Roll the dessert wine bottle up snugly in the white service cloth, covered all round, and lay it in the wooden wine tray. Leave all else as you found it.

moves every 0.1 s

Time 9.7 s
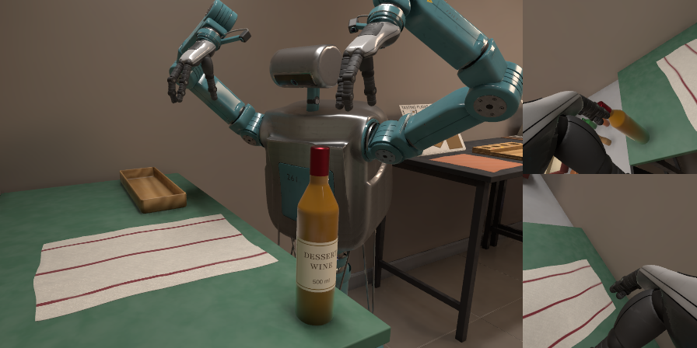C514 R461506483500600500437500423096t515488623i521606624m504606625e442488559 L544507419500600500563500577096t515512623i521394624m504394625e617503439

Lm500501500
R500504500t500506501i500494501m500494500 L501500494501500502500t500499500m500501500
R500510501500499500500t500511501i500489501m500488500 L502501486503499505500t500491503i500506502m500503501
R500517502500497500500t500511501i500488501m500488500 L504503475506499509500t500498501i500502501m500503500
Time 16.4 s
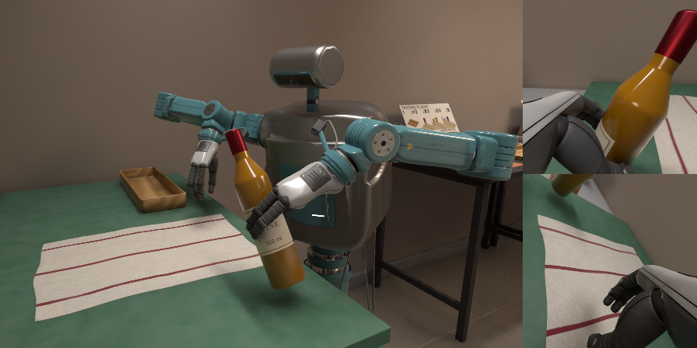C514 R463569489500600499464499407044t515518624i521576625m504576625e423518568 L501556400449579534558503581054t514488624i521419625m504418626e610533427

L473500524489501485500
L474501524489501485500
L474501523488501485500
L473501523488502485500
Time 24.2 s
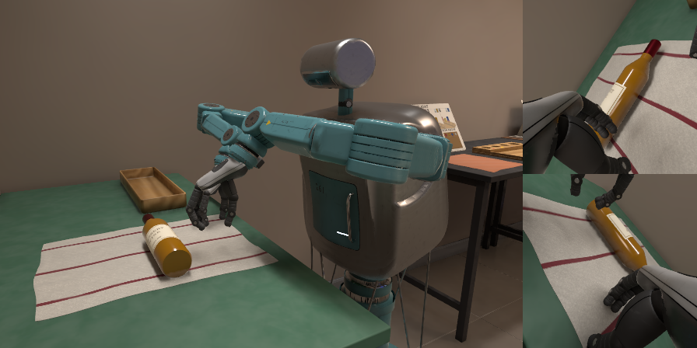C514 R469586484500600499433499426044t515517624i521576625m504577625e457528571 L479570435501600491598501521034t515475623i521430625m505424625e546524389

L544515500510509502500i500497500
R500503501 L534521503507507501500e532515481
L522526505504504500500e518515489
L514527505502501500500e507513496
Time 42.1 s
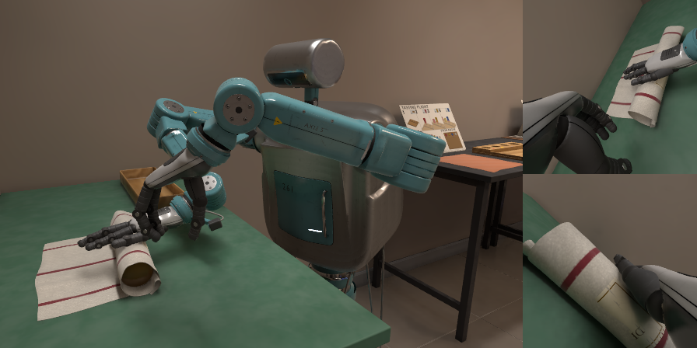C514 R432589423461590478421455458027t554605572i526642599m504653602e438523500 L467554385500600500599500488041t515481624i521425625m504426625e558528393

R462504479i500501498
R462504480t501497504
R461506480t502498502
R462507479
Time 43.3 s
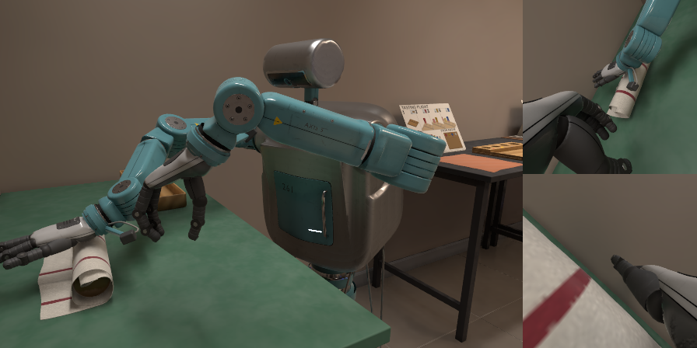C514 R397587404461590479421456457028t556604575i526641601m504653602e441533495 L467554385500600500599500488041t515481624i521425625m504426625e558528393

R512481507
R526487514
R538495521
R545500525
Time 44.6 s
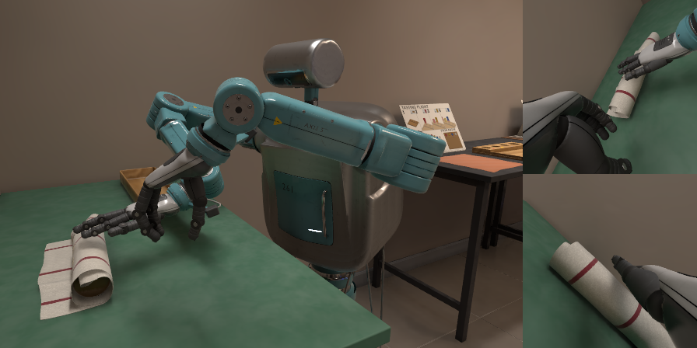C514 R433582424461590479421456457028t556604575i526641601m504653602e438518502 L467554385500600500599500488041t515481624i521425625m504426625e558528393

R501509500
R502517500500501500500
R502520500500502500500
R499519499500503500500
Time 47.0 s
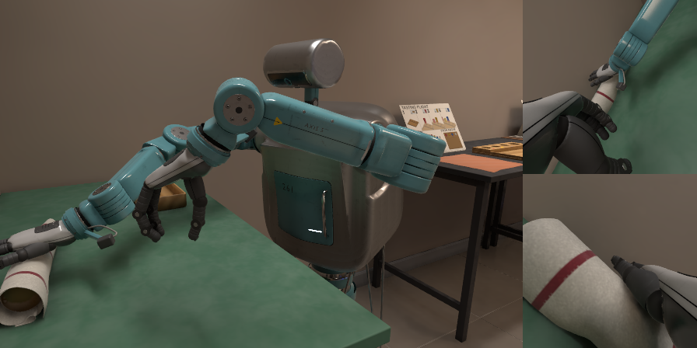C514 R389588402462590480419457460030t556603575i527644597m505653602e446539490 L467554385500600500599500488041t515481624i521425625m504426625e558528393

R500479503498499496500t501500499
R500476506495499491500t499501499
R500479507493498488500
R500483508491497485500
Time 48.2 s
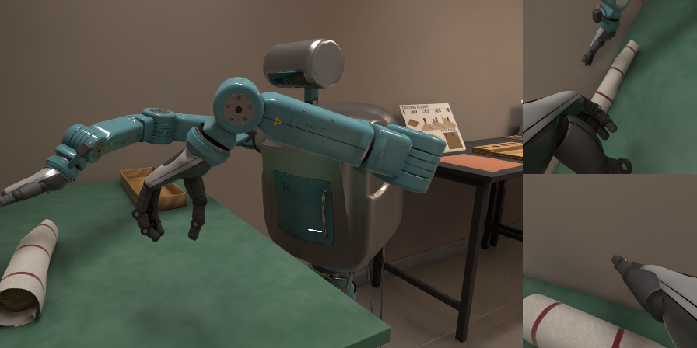C514 R391567409517584448409493460029t556604574i527644597m505653602e428528514 L467554385500600500599500488041t515481624i521425625m504426625e558528393

R500497502498499496500
hold
hold
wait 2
Rt510493504i499495506m500498503
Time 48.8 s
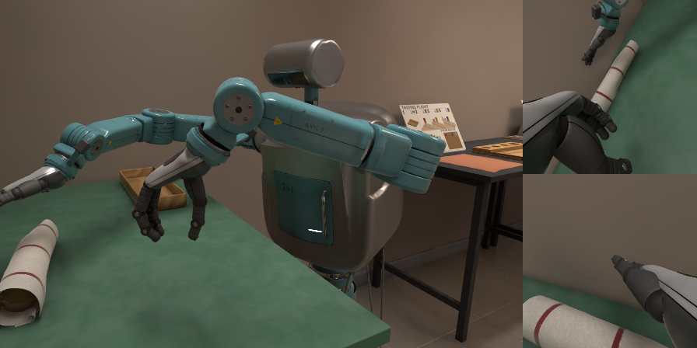C514 R391566410519583447409495460030t556604574i527644597m505653602e427528515 L467554385500600500599500488041t515481624i521425625m504426625e558528393

Rt522469519i497486514m500487511
Rt515439538i496471523m500475518
Rt482415544i496470520m500461518
Rt442413532i497480512m499472512
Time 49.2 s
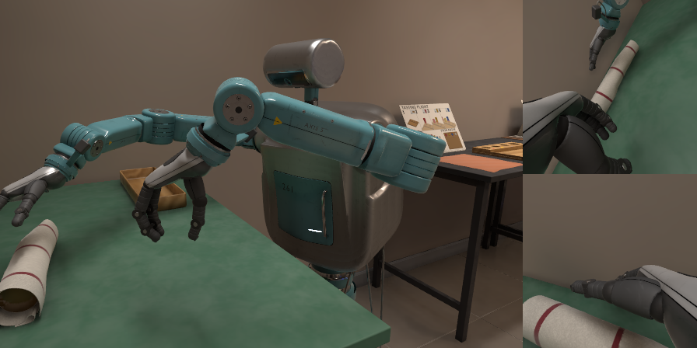C514 R391566410519583447409495460068t564534618i522614621m505620622e427528515 L467554385500600500599500488041t515481624i521425625m504426625e558528393

Rt445440513i499490505m499483506
Rt466474501i499494502m500490501
Rt492487497i500496502m500493500
R500502500t495500500i500495502m500493500
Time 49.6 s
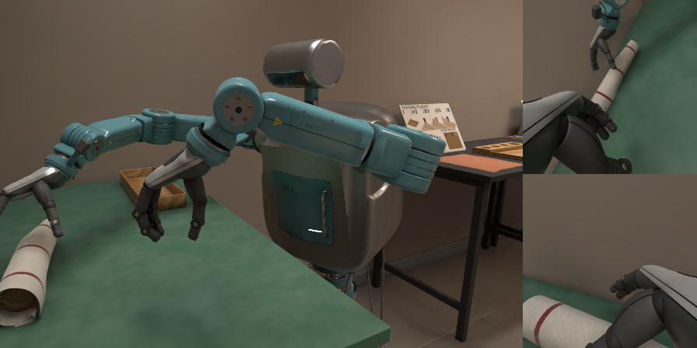C514 R391566410519583447409495460096t520491624i521606624m504606625e427528515 L467554385500600500599500488041t515481624i521425625m504426625e558528393

R500510501500501499500t496502500i500493502m500495500
R499520501500501498500m500495500
R499526500501501498500t499501500i500498500m500499500
R499527500501501498500t500507501i500496500m500498500e501509496
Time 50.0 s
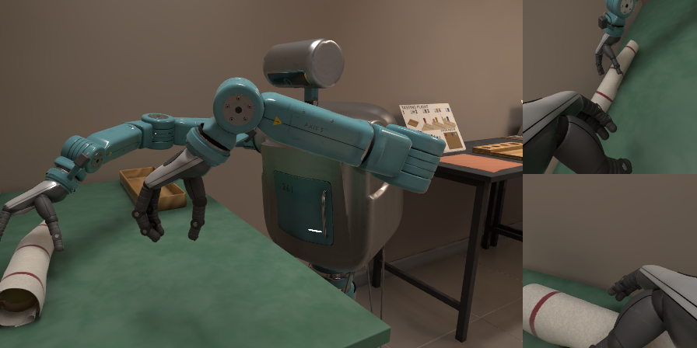C514 R391575410520583448408498461092t516494625i521600626m504602625e427532515 L467554385500600500599500488041t515481624i521425625m504426625e558528393

R499525500501501498500t499500500i500500499m500498500
R499522501501501498500t500504501i500498501
R500518500t500497499i500502500
R500512500m500499500
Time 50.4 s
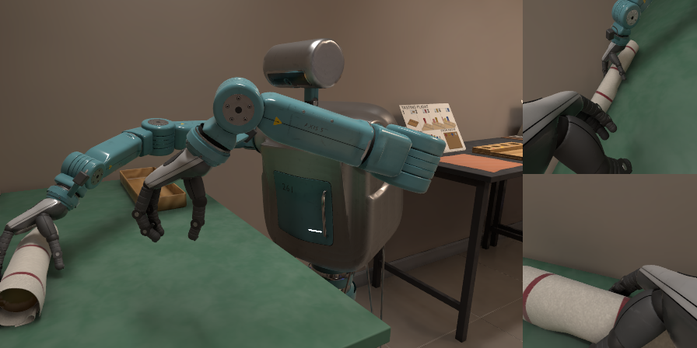C514 R391584410521583448408500462088t515496625i521599626m504600625e427536513 L467554385500600500599500488041t515481624i521425625m504426625e558528393

R501507500
hold
hold
Rt500506500i500496500m500494500
hold
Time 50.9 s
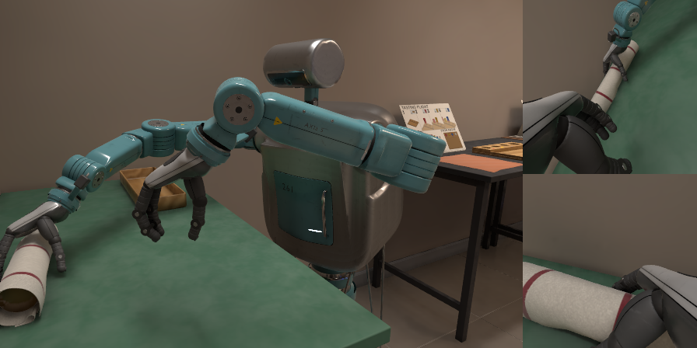C514 R391585410521583448407500462088t515496624i521598626m504599625e427536513 L467554385500600500599500488041t515481624i521425625m504426625e558528393

Rt500505500i500496500
Rt500505500i500496500m500494501
Rt500505500m500495500
Rt500505500i500496500m500495500
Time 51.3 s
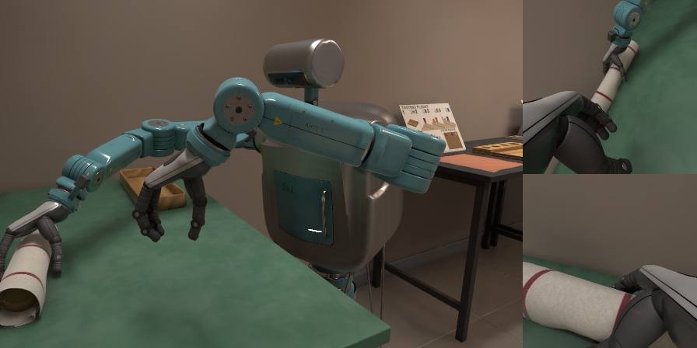C514 R391585410521583448408500462074t515503624i521592626m505592625e427536513 L467554385500600500599500488041t515481624i521425625m504426625e558528393

Rt500505500i500496500m500495500
Rt500505500m500495500
Rt500505500i500496500m500495500
Rt500504500i500496500m499495500
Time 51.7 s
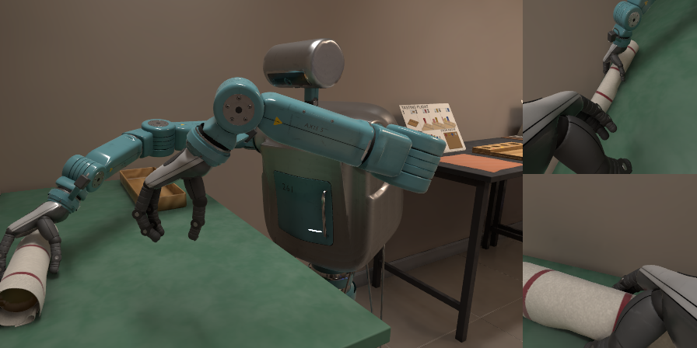C514 R391585410521583448408500462064t515509624i521588626m505586625e427536513 L467554385500600500599500488041t515481624i521425625m504426625e558528393

Rt500504500i500496500m499495500
Rt500504500i500496500m500495500
Rt500504500i500496500m500495500
Rt500504500i500496500m500495500
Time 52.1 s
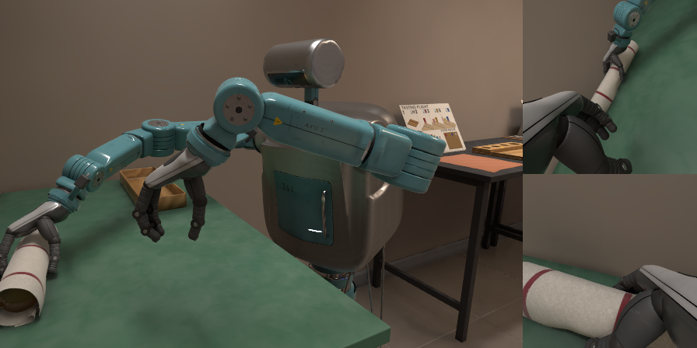C514 R391585410521583448408500462055t515513624i521583626m504581625e427536513 L467554385500600500599500488041t515481624i521425625m504426625e558528393

Rt500504500i500496500m500495500
Ri500496500m500495500
Ri500496500m500495500
Rt499500500i500496500
Rm500495500
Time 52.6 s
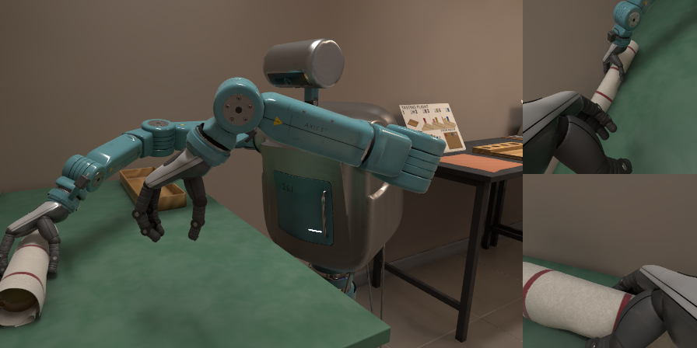C514 R391585410521583448408500462053t515511625i521582626m505577626e427536513 L467554385500600500599500488041t515481624i521425625m504426625e558528393

Rt500501500i500495500m500495500
Rt500501500i500495500m500494500
Rt500501500
Rt500501500i500494500m499494500
Rt500501500m499493499
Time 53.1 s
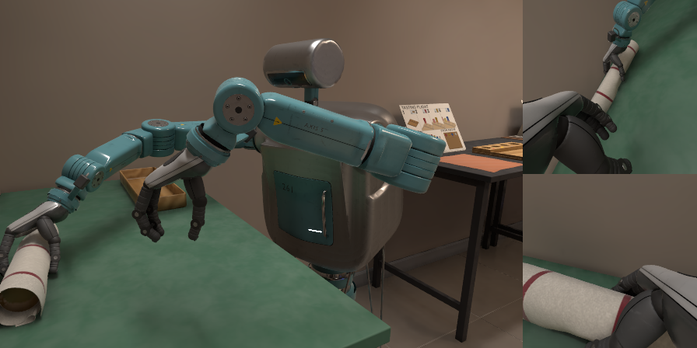C514 R391585410521583448407500462053t515509625i521579626m505575626e427536513 L467554385500600500599500488041t515481624i521425625m504426625e558528393

Rt501501500i500493499
Rt501501500i500493499m500493499
Rt501501500i500496499
Ri500499500m500494500
R501501500t501502500m500494499
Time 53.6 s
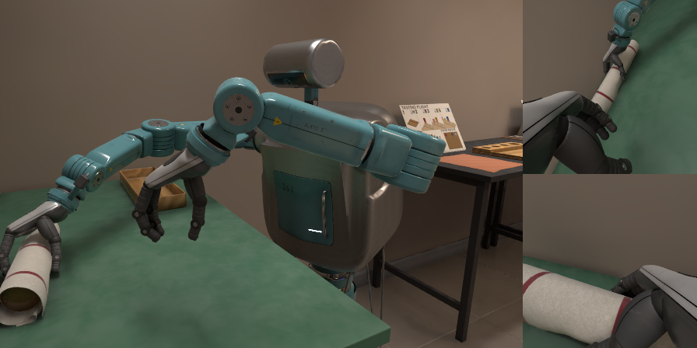C514 R391585410521583448407499462054t515505624i521577626m504571626e427536513 L467554385500600500599500488041t515481624i521425625m504426625e558528393

Rt501507500i500496499m500497499
Rt501520499i500488498m500493497
Rt502532496i499481496m500489496
Rt502535495i499478495m500487496
Rt503535494
Ri500477494m500486496
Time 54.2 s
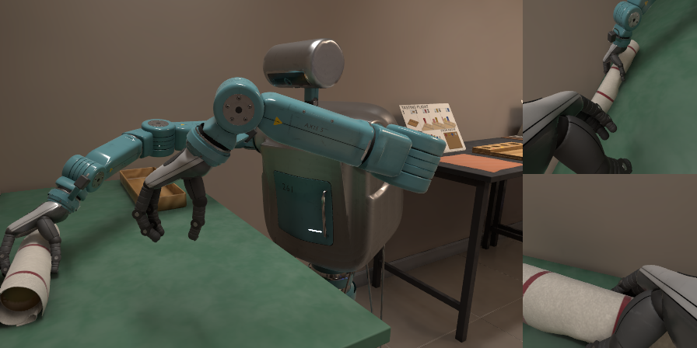C514 R391585410521583448407499462051t514508624i521576626m504572625e427536513 L467554385500600500599500488041t515481624i521425625m504426625e558528393

hold
hold
Rm500485496
hold
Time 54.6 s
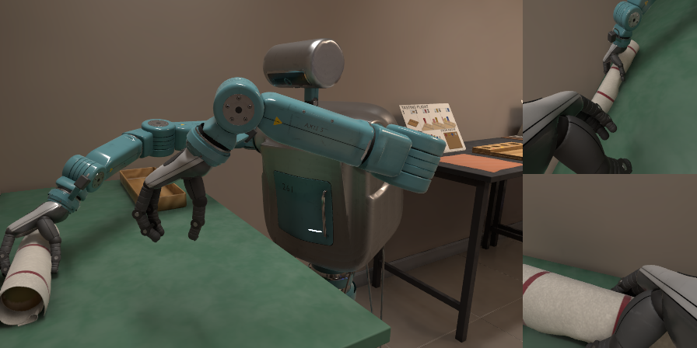C514 R391585410521583448407499462050t514508624i521576626m504572626e427536513 L467554385500600500599500488041t515481624i521425625m504426625e558528393

Rt503535494
R501499500
R501491501
R502482501
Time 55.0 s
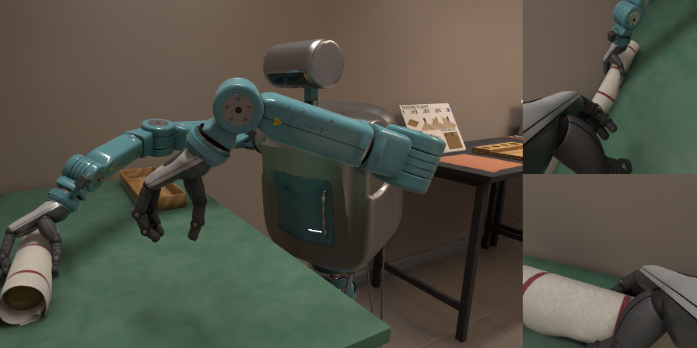C514 R391585410521583449408500462050t513509624i521576626m504572626e427536513 L467555385500600500599500488041t515481624i521425625m504426625e558528393

R503471501i499476494
R504466502
R502468503
R501475503m501485495
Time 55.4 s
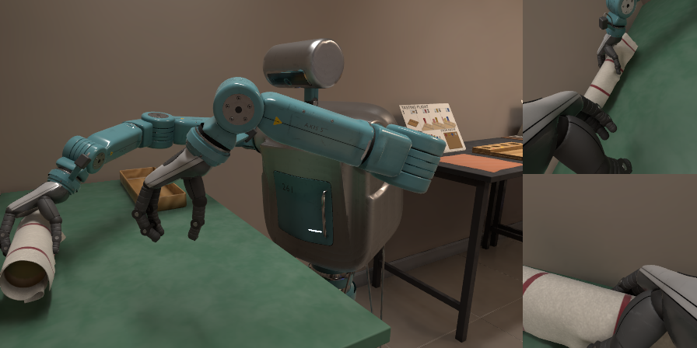C514 R392573411521583449407500462050t512509624i521576626m504572626e427530515 L467554385500600500599500488041t515481624i521425625m504426625e558528393

R501485502
hold
hold
hold
hold
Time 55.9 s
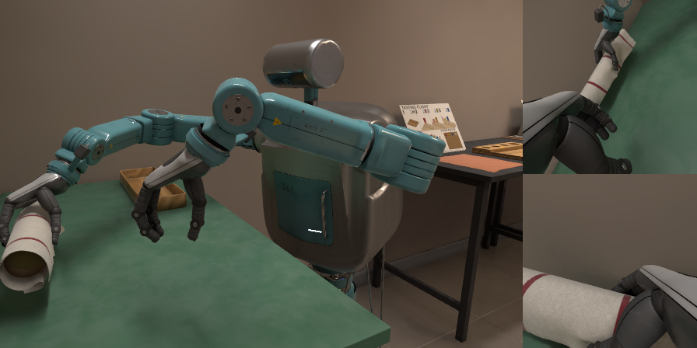C514 R392570411521583449407500462050t512509624i521576626m504572626e427529516 L467554385500600500599500488041t515481624i521425625m504426625e558528393

hold
R502493511
R503488523
R503481536
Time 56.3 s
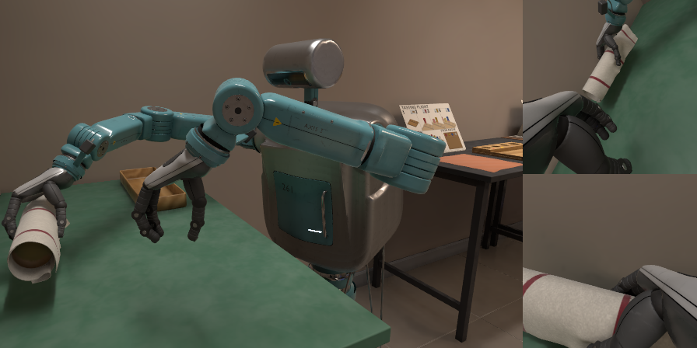C514 R393567417521583448407500462050t512509624i521576626m504572626e425527521 L467554385500600500599500488041t515481624i521425625m504426625e558528393

R504478544
R504478549
R505481551500500499500
R505484553e497495553
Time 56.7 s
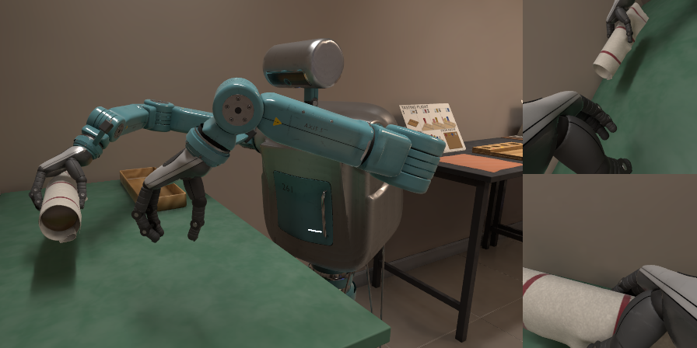C514 R395560438521583448407500463050t512509624i521576626m504572626e420523543 L467554385500600500599500488041t515481624i521425625m504426625e558528393

R505487554e501496553
R506490554
R506493554
R505496554
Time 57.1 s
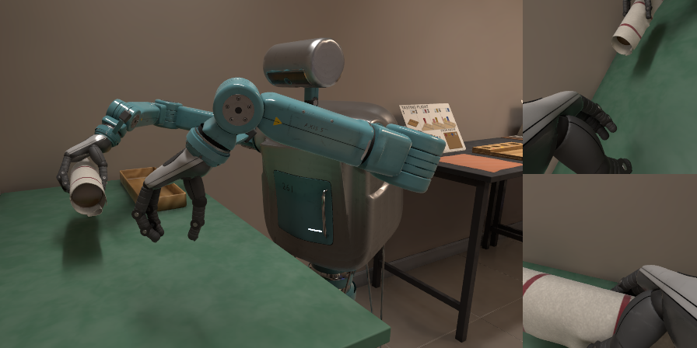C514 R397557462521583448407500463050t512509624i521576626m504572626e422524566 L467554385500600500599500488041t515481624i521425625m504426625e558527393

R505496554
R505495554
R505496554
R505497554
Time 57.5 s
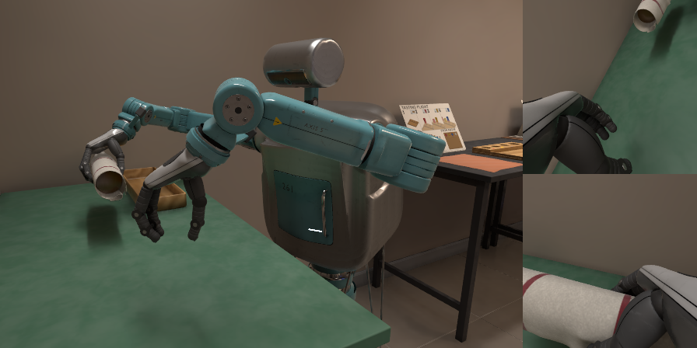C514 R400556485521583448407500463050t512509624i521576626m504572626e429531587 L467554385500600500599500488041t515481624i521425625m504426625e558527393

R506496554
R506496554
R505496554e532525533
R505496554e531527528
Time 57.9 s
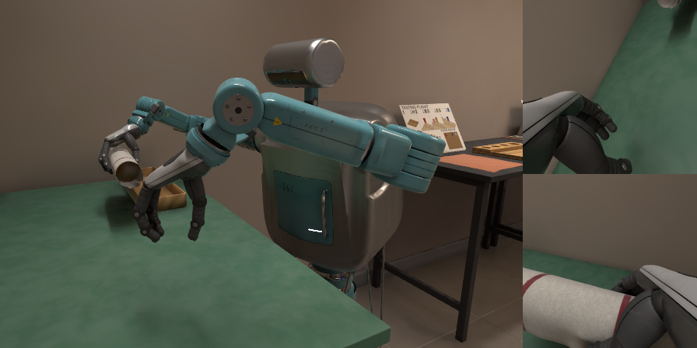C514 R402556508521583448407500463050t512509624i521576626m504572626e442541603 L467554385500600500599500488041t515481624i521425625m504426625e558528393

R505496553e532527525
R505497554e533523522
R505499554e533524518
R504504551
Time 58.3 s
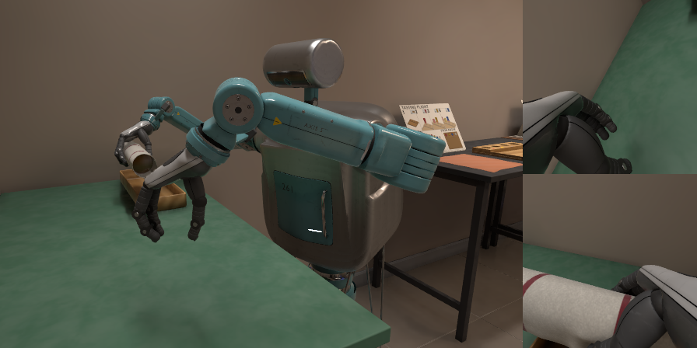C514 R404556531521583447407499463050t512509624i521576626m504572626e457552613 L467554385499600500599500488041t515481624i521425625m504426625e558528393

R504507547
R504513543
R504516539m500484495e526517506
R503514530500501500500e522515504
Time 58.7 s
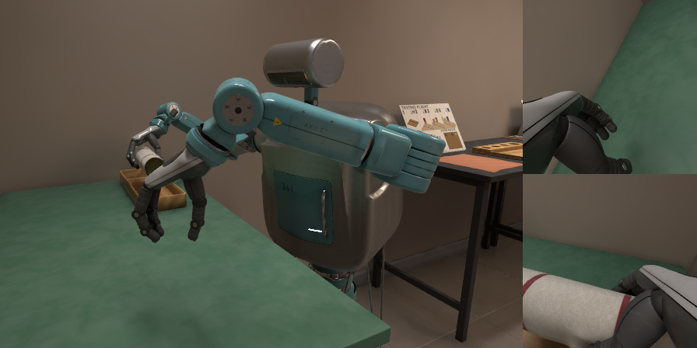C514 R406563549521583448407500463050t512509624i521576626m504571626e470560617 L467554385500600500599500488041t515481624i521425625m504426625e558527393

R502509521e514509502
R501503511
hold
hold
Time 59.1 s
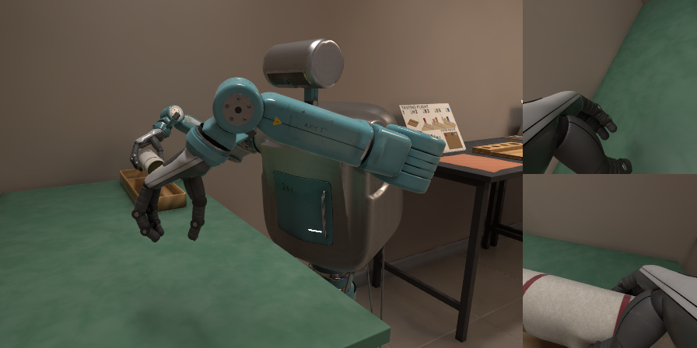C514 R406565553520583447407500463049t512509624i521576626m504571626e474563617 L467554385500600500599500488041t515481624i521425625m504426625e558528393

Ri500476494
hold
hold
R501497500t505535494
hold
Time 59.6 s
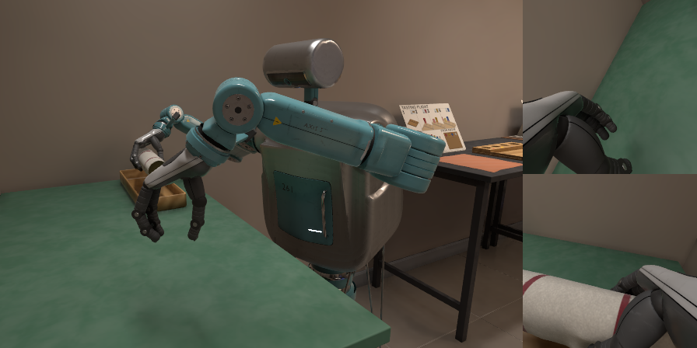C514 R406565553520583448407500463049t511509624i522575626m504571626e474562617 L467554385500600500599500488041t515481624i521425625m504426625e558528393

hold
hold
hold
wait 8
R500506500
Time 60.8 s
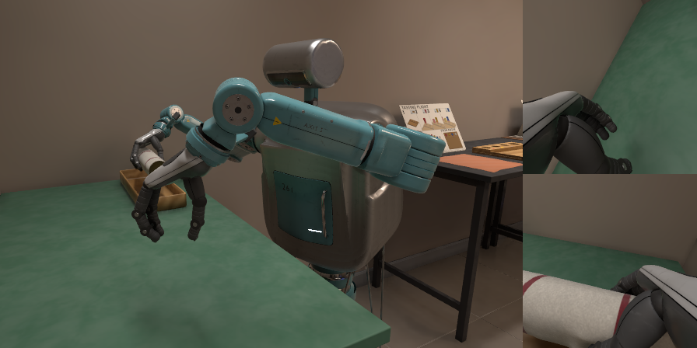C514 R406565553520583448407500463049t511509624i522575626m504571626e474562617 L467554385500600500599500488041t515481624i521425625m504426625e558528393

R499516500501501500500
R499521500
R499522500e508509499
R500521500
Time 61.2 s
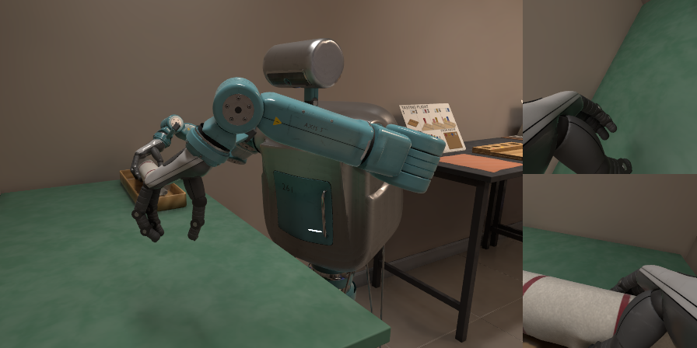C514 R406576553520583448407500464049t511509624i522575626m504571627e477565617 L467554385500600500599500488041t515481624i521425625m504426625e558528393

R500518501
R501513501
R502509501
R502507501
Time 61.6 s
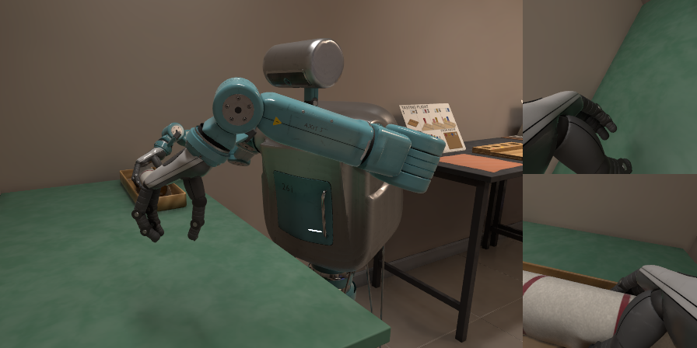C514 R406582553520583448407500464049t511509624i522575626m504571627e480567617 L467554385500600500599500488041t515481624i521425625m504426625e558528393

R502506501
hold
hold
R501500500500500499500
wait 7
R501502500
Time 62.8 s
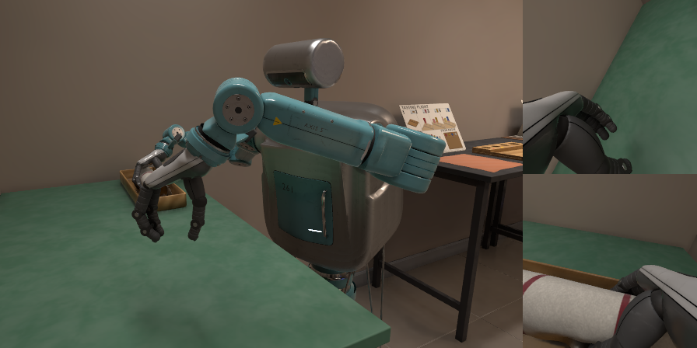C514 R406583553519583448407499464049t511509624i522575626m504571626e481568617 L467554385500600500599500488041t515481624i521425625m504426625e558528393

Rt505527497i499484497m500492497
Rt504508500i499502500m500508499
Rt504494501i499516500m500516500
Rt504491500i499518499m500516500
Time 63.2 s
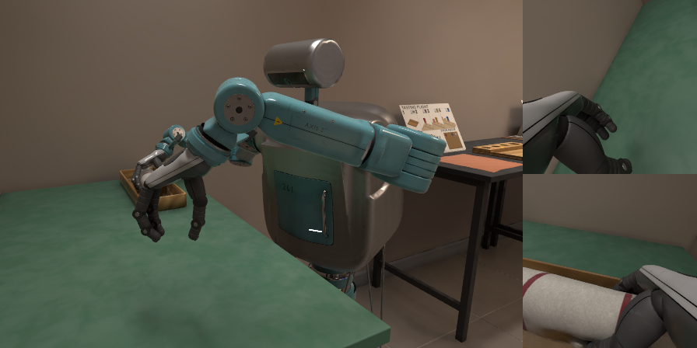C514 R407583553520583448407500464060t514508625i521585626m504580625e481568617 L467554385499600500599500488041t515481624i521425625m504426625e558528393

Rt503489500i500516499m500518500
Rt501495500i500506500m500518499
Ri500501500m499515499
Ri500498500m499510499
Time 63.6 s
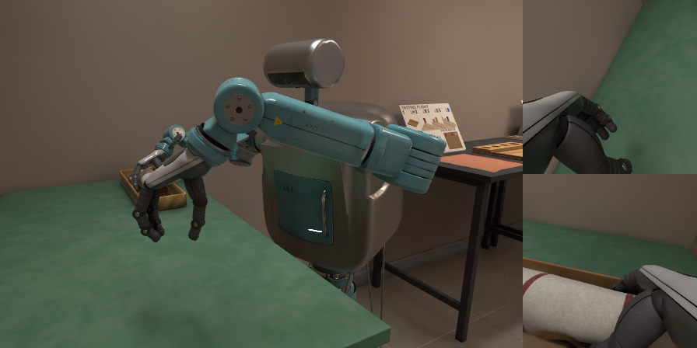C514 R407583553520583448407500464079t515500625i521594626m505595625e481568617 L467554385500600500599500488041t515481624i521425625m504426625e558528393

Ri500501500m499505500
Rt500504500i500499500m499498500
Rt500508500i500496500m500495500
Rt500512500i500493501m500494500
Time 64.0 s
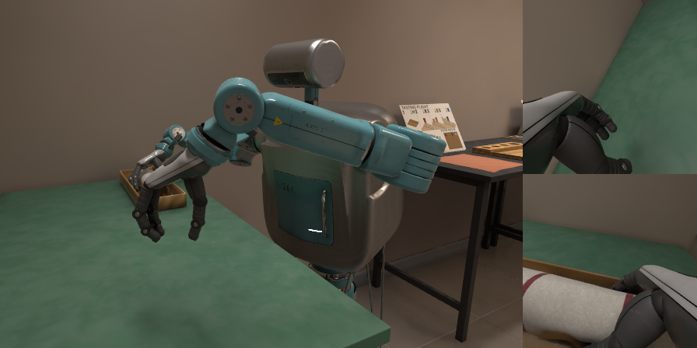C514 R407583553520583448407500464071t516506625i521591626m505593625e481568617 L467554385500600500599500488041t515481624i521425625m504426625e558528393

R499498499t500496500i500501500m500499501
R500494499e497501499
R500491500m499502500
R500491500
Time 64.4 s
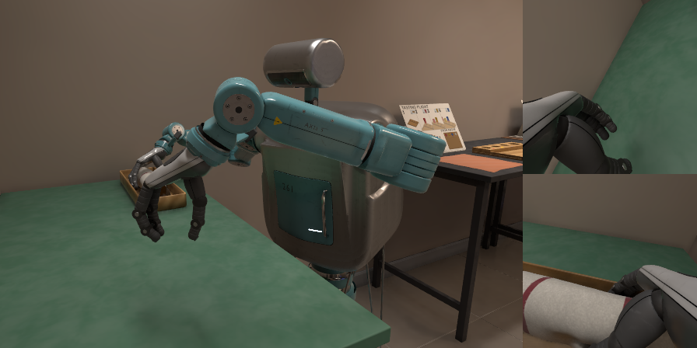C514 R407581553520583448407500464077t515501625i521593626m504593626e480568617 L467554385500600500599500488041t515481624i521425625m504426625e558527393

R500491500
R500490500
R500487500
R500482500
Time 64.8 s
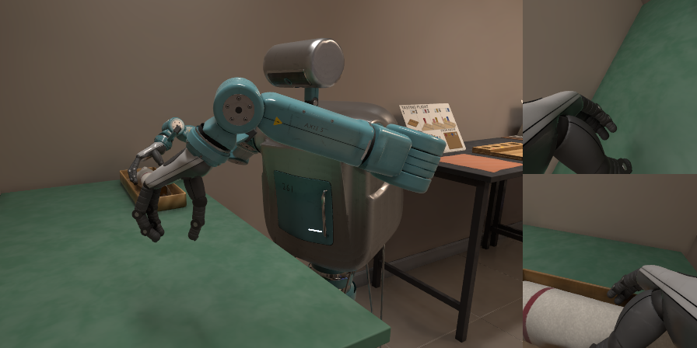C514 R407576553520583448407500464078t515500625i521594626m504593625e479566617 L467554385500600500599500488041t515481624i521425625m504426625e558527393

R500477500e491495500
R500472500e488495499
R499465500
R500460500
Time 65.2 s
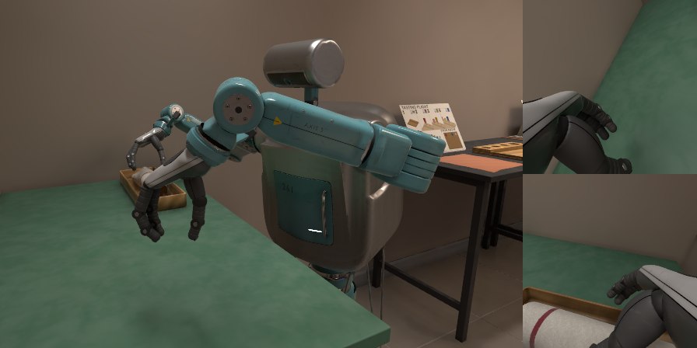C514 R407562553520583448407500464078t515500625i521594626m504593625e474562617 L467554385500600500599500488041t515481624i521425625m504426625e558528393

R500464500
R500474500
R500486500
R500495500
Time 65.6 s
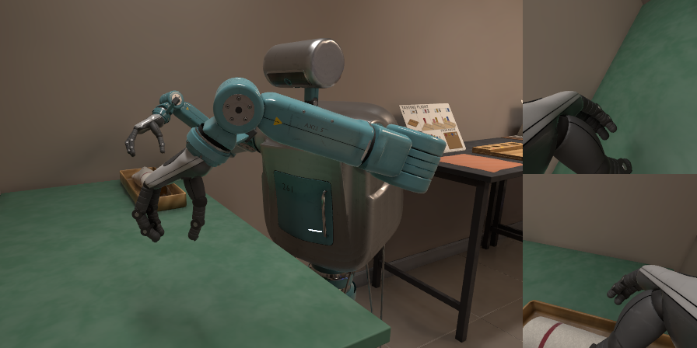C514 R407552553520583448407500464078t515500625i521594626m504593625e469557617 L467554385500600500599500488041t515481624i521425625m504426625e558528393

hold
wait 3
R499501500
hold
hold
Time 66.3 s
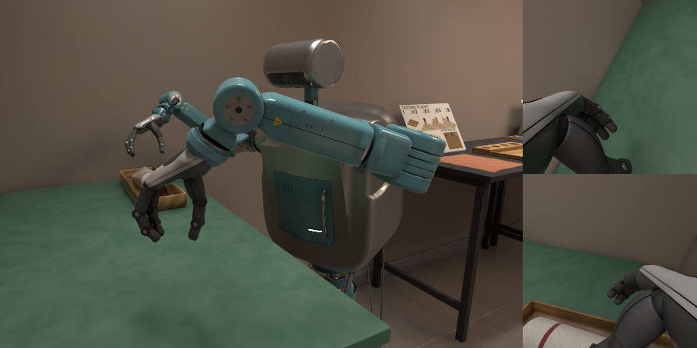C514 R406553553520583448407500464078t515500625i521594626m504593625e469557617 L467554385500600500599500488041t515481624i521425625m504426625e558528393

hold
hold
hold
hold
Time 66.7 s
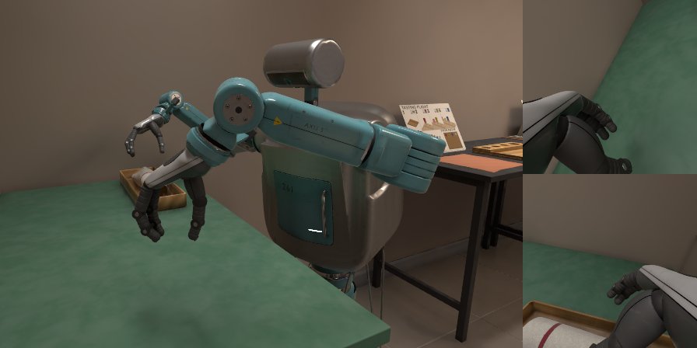C514 R406553553520583448407500464078t515500625i521594626m504593625e469557617 L467554385500600500599500488041t515481624i521425625m504426625e558528393

hold
hold
